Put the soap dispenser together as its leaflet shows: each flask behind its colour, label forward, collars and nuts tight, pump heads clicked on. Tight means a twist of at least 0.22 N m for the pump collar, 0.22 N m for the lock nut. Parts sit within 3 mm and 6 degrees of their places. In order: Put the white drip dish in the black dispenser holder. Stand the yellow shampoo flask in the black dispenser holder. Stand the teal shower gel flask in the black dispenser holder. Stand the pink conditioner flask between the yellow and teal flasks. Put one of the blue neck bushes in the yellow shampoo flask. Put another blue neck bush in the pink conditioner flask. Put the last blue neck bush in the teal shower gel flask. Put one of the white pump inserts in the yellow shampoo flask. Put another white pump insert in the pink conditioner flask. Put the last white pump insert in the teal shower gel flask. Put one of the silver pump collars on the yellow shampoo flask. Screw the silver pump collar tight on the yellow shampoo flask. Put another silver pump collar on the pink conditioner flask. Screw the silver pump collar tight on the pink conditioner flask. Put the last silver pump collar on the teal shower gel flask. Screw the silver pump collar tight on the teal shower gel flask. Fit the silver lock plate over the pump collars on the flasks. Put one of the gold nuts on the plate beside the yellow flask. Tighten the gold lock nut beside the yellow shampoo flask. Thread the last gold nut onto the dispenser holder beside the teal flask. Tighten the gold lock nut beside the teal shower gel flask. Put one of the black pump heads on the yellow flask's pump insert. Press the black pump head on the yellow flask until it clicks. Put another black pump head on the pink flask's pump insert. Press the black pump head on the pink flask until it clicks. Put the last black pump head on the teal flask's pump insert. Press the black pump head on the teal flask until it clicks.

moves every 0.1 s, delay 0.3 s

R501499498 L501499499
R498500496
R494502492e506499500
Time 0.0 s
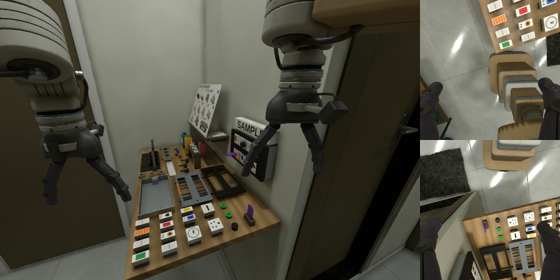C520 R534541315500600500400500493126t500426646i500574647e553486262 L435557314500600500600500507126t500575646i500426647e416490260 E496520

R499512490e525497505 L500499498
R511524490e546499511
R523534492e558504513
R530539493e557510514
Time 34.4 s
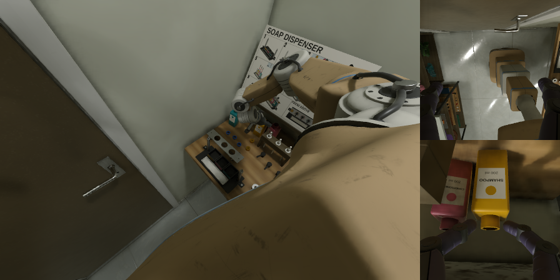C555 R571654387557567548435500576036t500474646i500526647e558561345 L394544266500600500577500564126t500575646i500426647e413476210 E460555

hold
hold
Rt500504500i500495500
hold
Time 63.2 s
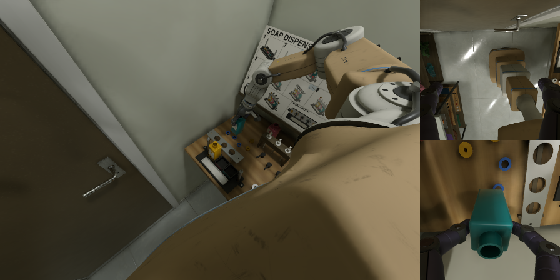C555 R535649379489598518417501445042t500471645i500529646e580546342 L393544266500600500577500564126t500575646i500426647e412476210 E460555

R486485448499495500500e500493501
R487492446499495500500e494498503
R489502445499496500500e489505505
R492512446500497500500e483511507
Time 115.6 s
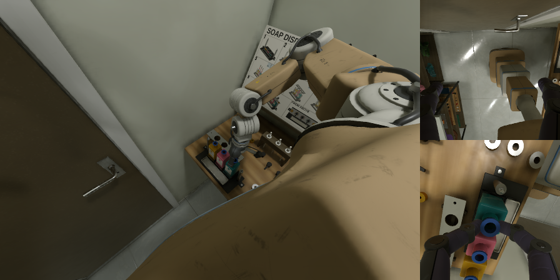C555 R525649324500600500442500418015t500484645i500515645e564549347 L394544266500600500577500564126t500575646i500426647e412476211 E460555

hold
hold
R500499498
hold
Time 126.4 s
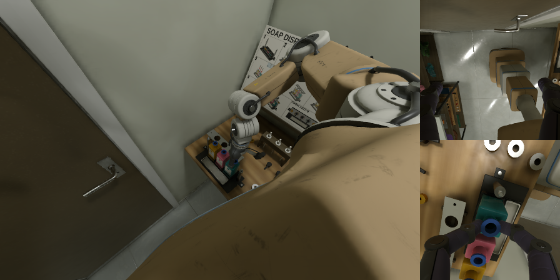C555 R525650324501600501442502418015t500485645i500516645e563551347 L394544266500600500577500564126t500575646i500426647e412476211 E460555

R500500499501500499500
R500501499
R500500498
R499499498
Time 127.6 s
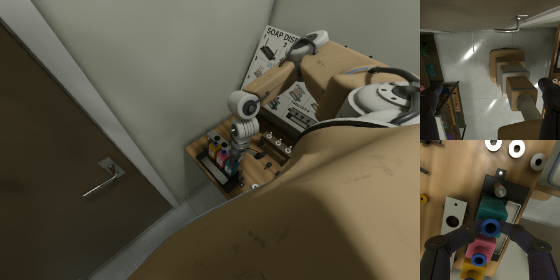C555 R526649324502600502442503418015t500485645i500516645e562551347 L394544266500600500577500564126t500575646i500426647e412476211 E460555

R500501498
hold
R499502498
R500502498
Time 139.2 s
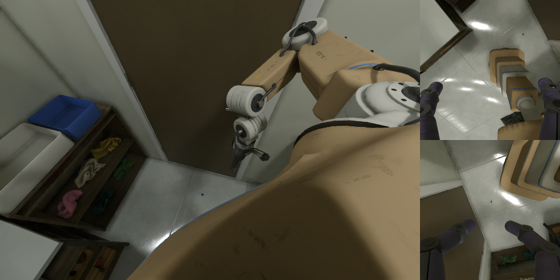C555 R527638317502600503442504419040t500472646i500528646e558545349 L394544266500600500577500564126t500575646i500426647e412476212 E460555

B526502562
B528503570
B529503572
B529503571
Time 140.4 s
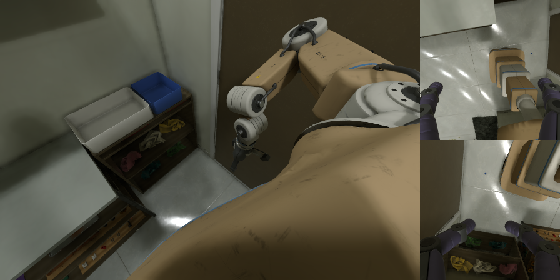C555 R528638317502600503441504419040t500472646i500528646e559545348 L394544266500600500577500564126t500575646i500426647e413476209 E460555

hold
hold
hold
hold
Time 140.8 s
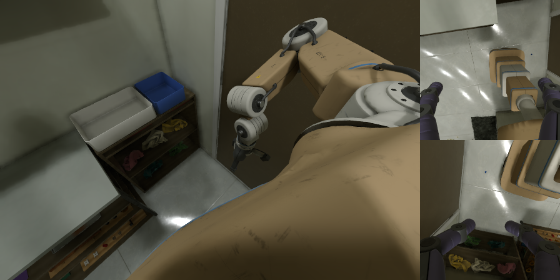C555 R527638317502600503442504419040t500472646i500528646e557545349 L394544266500600500577500564126t500575646i500426647e412476211 E460555

hold
L508499489
L515499480
L522499471
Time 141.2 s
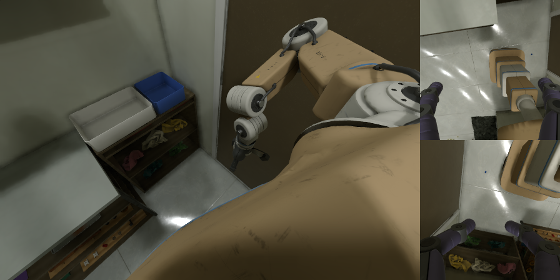C555 R527638317502600503441504419040t500472646i500528646e558545348 L394544266500600500577500564126t500575646i500426647e412476211 E460555

L526499466
L525499467
L521499473
L512499485
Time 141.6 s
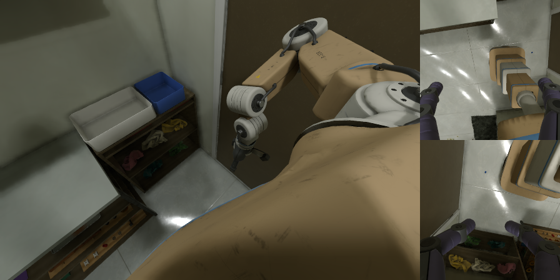C555 R527638317502600503442504419040t500472646i500528646e558545348 L401544258500600500577500564126t500575646i500426647e409475202 E460555

L504499495
hold
hold
hold
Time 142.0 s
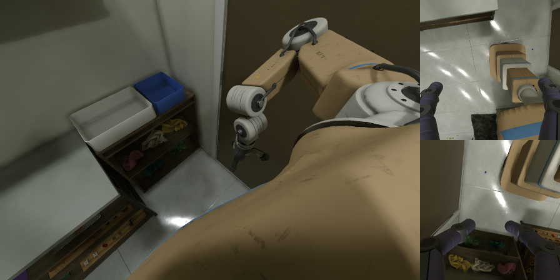C555 R527638317502600503441504419040t500472646i500528646e558545349 L408544249500600500577500564126t500575646i500426647e407475192 E460555

L501499497
R500499498 L501500497
R500502499 L501502498
R500505499e503511499 L500506499e498508504
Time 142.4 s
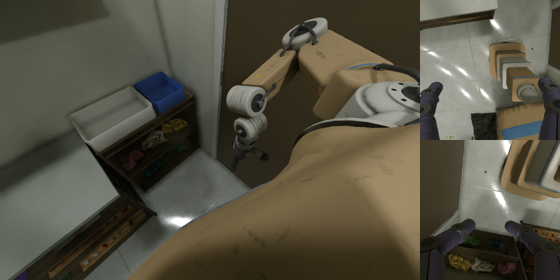C555 R527638317502600503442504419040t500472646i500528646e558545349 L408544249500600500577500564126t500575646i500426647e407474192 E460555

R500508499e504517499 L500509499e498513504
R501511499e503518499 L501511498e498516504
R501514498e502520499 L501514498e498518504
R500518498e502524499 L500518498e498522504
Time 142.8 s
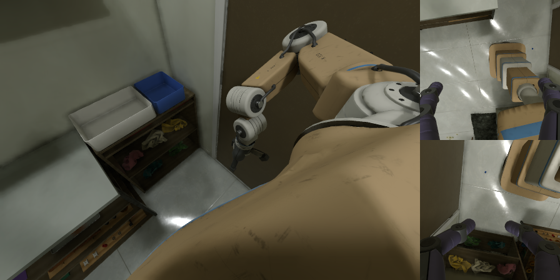C555 R527638317502600503441504419040t500472646i500528646e559547348 L408544249500600500577500564126t500575646i500426647e406475192 E460555

R500520499e502525499 L500521499e497523504
R500523499e502527499 L501524498e495524504
R500524499e502528499 L501525498e494525504
R500522499e502526499 L500522498e496524503
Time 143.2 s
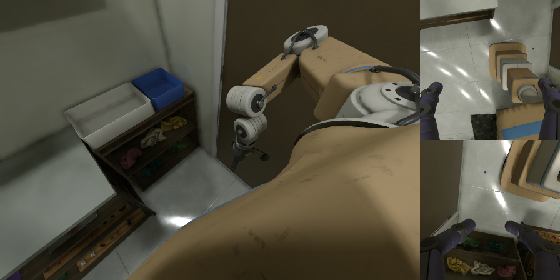C555 R527638317502600503442504419040t500472646i500528646e560547348 L408544249500600500577500564126t500575646i500426647e405475193 E460555

R501520499e502524499 L500520498e497523503
R501520498e501524499 L501520498e498523503
R500520499e501524499 L501521499e497523504
R500519499e501523500 L500520499e498522504
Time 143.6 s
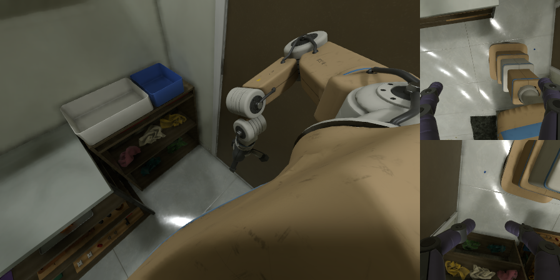C555 R527640317502600503441504419040t500472646i500528646e561551347 L408546249500600500577500564126t500575646i500426647e402477193 E460555

R500519499e500522500 L500519499e499522503
R500520498e500523500 L500520498e499522503
R500520498e500523500 L500520498e499522503
R500520499e501523500 L501520498e498522503
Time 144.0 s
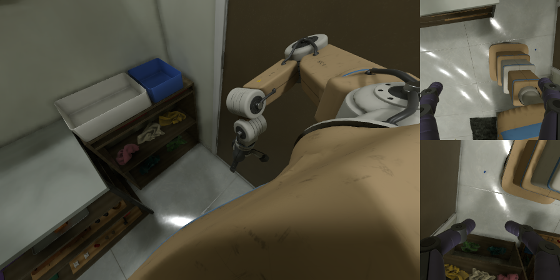C555 R527640317502600503442504419040t500472646i500528646e561551347 L408546249500600500577500564126t500575646i500426647e402477194 E460555

R500519499e501523500 L501520499e499521503
R500518499e501523500 L500519499e500521502
R501520498e501523500 L500520498e499522502
R501520499e500523500 L501520498e499521502
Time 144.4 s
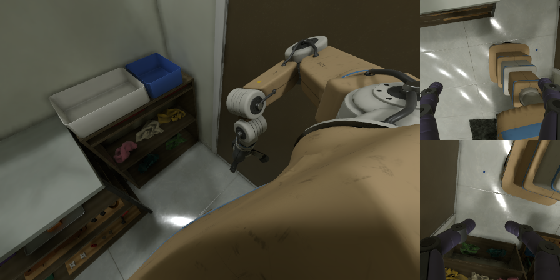C555 R527640317502600503442504419040t500472646i500528646e562552347 L408546249500600500577500564126t500575646i500426647e401477194 E460555

R500518499e500522500 L501519498e500520502
R500518499e500522500 L500519499e500520502
R500518499e500521500 L500519499e500520502
R500521499e500522500 L500521499e499521502
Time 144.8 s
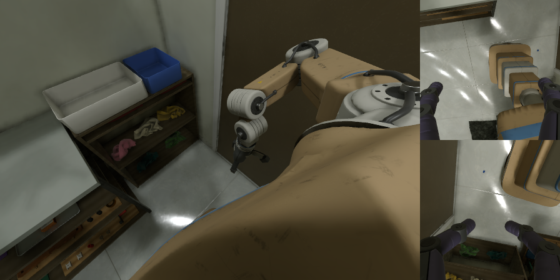C555 R527640317502600503441504419040t500472646i500528646e562553346 L409546248500600500577500564126t500575646i500426647e401477194 E460555

R500520499e499521501 L501520498e499521502
R500519498e499520501 L501519498e500521502
R501519498e499521501 L500520498e499521502
R501519499e499520501 L500520499e499521502
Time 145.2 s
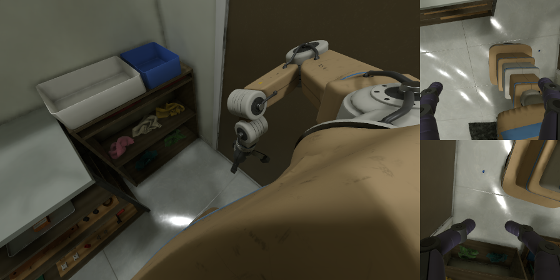C555 R528640316502600503441504419040t500472646i500528646e563555346 L409546248500600500577500564126t500575646i500426647e401479193 E460555

R500520499e499521501 L500520499e499522502
R500518499e499520501 L500518499e500520502
R500519499e499520501 L501519498e499520502
R500520499e499520501 L501520498e498521502
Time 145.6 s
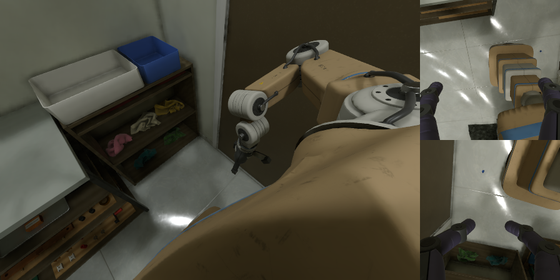C555 R528640316502600503442504419040t500472646i500528646e563554346 L409546248500600500577500564126t500575646i500426647e401478193 E460555

R500520499e499521501 L500520499e499521502
R500518499e499520501 L500519499e499521502
R500517499e499519502 L500518499e499520502
R501519499e499520502 L500519498e499520502
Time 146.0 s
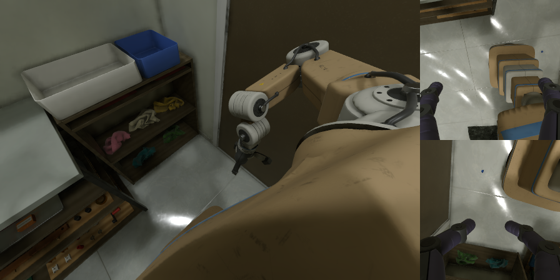C555 R529640315502600503442504419040t500472646i500528646e563555346 L410546247500600500577500564126t500575646i500426647e401479192 E460555

R500520499e498521502 L500520498e499521502
R500519499e498521502 L501520499e499521502
R500518499e498520502 L501519499e499520503
R500519499e498520502 L501520498e498521503
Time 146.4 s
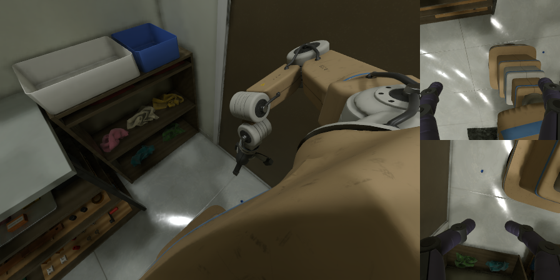C555 R530640314502600503441504419040t500472646i500528646e563555346 L411546246500600500577500564126t500575646i500426647e401479191 E460555

R500519499e498520502 L500519498e498520502
R500517499e498519502 L500517499e500519502
R500515499e497517503 L500515499e502519502
R500511499e497515503 L501512499e503516502
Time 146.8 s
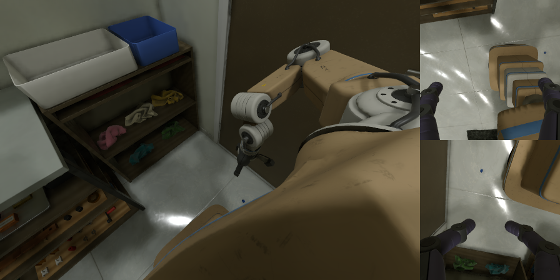C555 R530640313502600503442504419040t500472646i500528646e563554345 L412546245500600500577500564126t500575646i500426647e402478191 E460555

R500508499e498511502 L501508498e501511502
R500505500e499506501 L501504498e500506502
hold
hold
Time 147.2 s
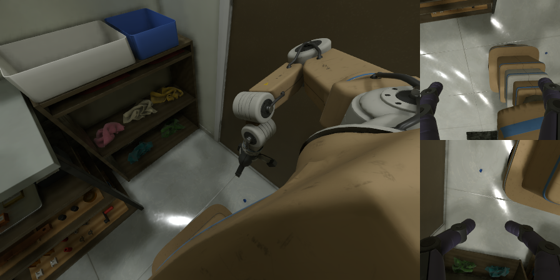C555 R531638312502600503441504419040t500472646i500528646e563553345 L413544244500600500577500564126t500575646i500426647e403478189 E460555

L500500499
hold
hold
hold
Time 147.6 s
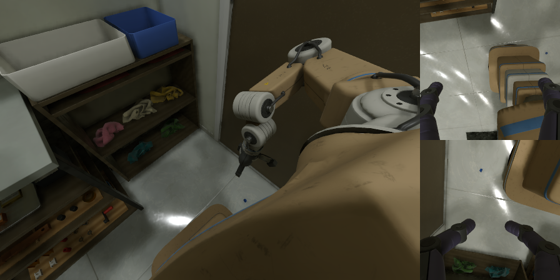C555 R531638312502600503441504419040t500472646i500528646e563553345 L413544244500600500577500564126t500575646i500426647e403478189 E460555

R501501499 L500502499
R500505499e500506500 L500505499e499506502
R500509499e499511501 L500509499e499511502
R500513499e498515502 L500513499e499515502
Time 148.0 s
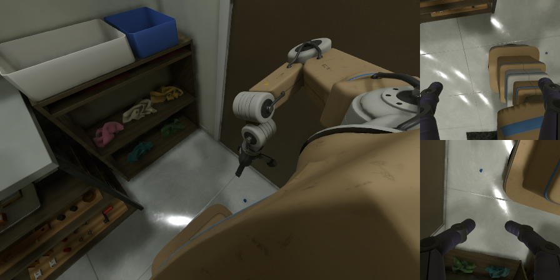C555 R532638312502600503442504419040t500472646i500528646e563554345 L413544244500600500577500564126t500575646i500426647e403478189 E460555

R500517499499500499500e499519502 L500517499e498518502
R501523498e499523501 L500521499e497521503
R503527497499500499500e500526501 L500524499e495523503
R503527496498500499500e500527501 L501525499e494524503
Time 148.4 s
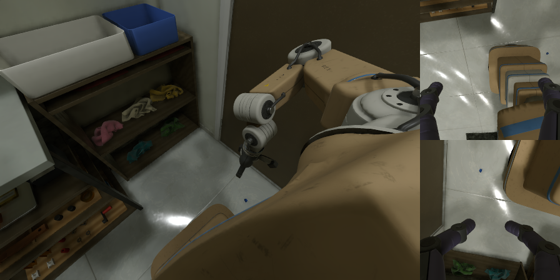C555 R532639311502600503442504419040t500472646i500528646e564553345 L413544243500600500577500564126t500575646i500426647e403477189 E460555

R502525496498500499500e500526501 L501522499e496523503
R502522497499500499500e498525502 L500520499500500499500e497521503
R502522497499500499500e498524502 L500520498e497521503
R502522496498500499500e499524502 L500520498e497521503
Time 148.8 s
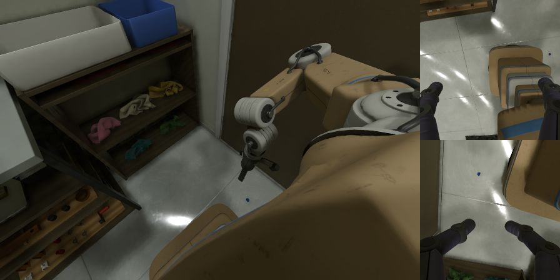C555 R535641308505600500442503419040t500472646i500528646e565556343 L415546241500600500577500564126t500575646i500426647e402479187 E460555

R503523496498500498500e499525502 L501520499e497521503
R503522496e498525502 L501520499e498521504
R503522496499500499500e498524502 L500520499e497521504
R503522496498500499500e499524502 L500520499e497521504
